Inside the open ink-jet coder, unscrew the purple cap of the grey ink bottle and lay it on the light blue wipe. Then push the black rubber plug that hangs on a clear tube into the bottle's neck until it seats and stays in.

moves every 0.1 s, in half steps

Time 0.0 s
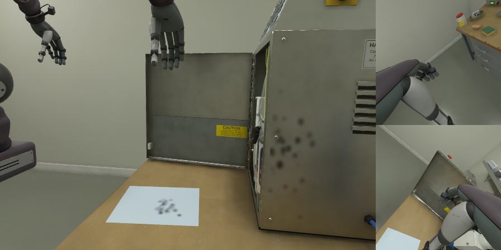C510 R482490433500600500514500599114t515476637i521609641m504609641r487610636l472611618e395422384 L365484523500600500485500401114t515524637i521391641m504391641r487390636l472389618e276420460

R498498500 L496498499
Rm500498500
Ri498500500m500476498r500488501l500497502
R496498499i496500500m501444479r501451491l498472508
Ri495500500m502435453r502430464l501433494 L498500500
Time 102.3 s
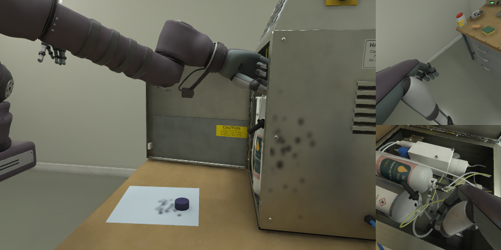C510 R550508393576543452554500584000t517537640i515547641m506536576r491533565l477533559e421471344 L365484523500600500485500401114t515524637i521391641m504391641r487390636l472389618e276420460

R477500502500500500500m500500496r500501497l500501497
R462498511500498500500m500500496r500501497l500501497
R450498518m500500496r500501497l500501497
R440498524502496500500r500501497
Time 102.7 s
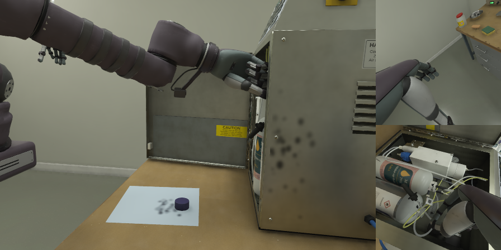C510 R546508394576543452553500585000t517537640i515546641m507536571r491534561l477534555e418470342 L365484523500600500485500401114t515524637i521391641m504391641r487390636l472389618e276420460

R439500530508498502500t499509497i502491496m500500499r500500499
R442502533514500501500t498499499i500502498m500499504r500498505l500498504
R448510534524502504500t498489500i500512500m500497506r500496508l500498506
R453516531532504504500t498486500i500515500m500499509r500497508l500499506
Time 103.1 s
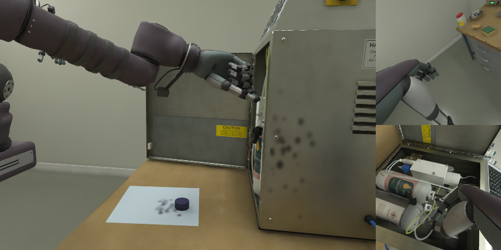C510 R535509400576548456553495585000t516534639i515550640m507535573r491532564l477533557e413472339 L365484523500600500485500401114t515524637i521391641m504391641r487390636l472389618e276420460

R464522528540506506500r500500506l500499505
R475526525542508506500
R490530522544508507500
R501532519544506505500
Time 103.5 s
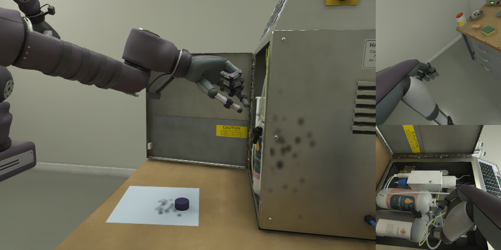C510 R531514405573559464556479580011t515523640i515562641m507535579r491532570l477532562e413483335 L365484523500600500485500401114t515524637i521391641m504391641r487390636l472389618e276420460

R511534513542506504500
R516532510540506504500
R514528510532504504500e511564499
R511520507524504502500e506538500
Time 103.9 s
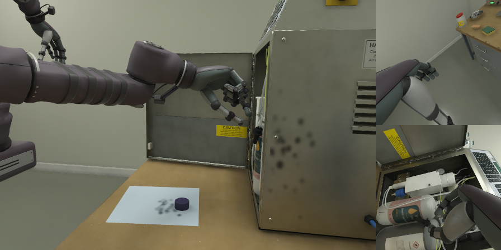C510 R533520408570568478560462570011t515523640i515562641m507535579r491532570l477532562e415498334 L365484523500600500485500401114t515524637i521391641m504391641r487390636l472389618e276420460

R505512503515502500500e502518500
Re500506500
hold
hold
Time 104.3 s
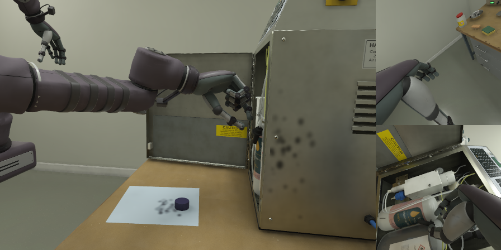C510 R534523409569570483561456566011t515523640i515562641m507535579r491532570l477532562e415500334 L365484523500600500485500401114t515524637i521391641m504391641r487390636l472389618e276421460

R498498500500500500500
hold
R500500500
R504504501496502499500
R512512501494502499500
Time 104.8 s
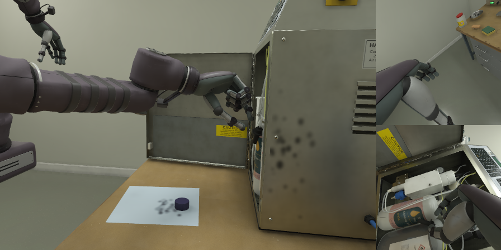C510 R534523409569570483561456566011t515523640i515562641m507535579r491532570l477532562e416500334 L365484523500600500485500401114t515524637i521391641m504391641r487390636l472389618e276421460

R519520499490504499500
R524524496488504499500
R524524496490504498500
R524522494e522536510
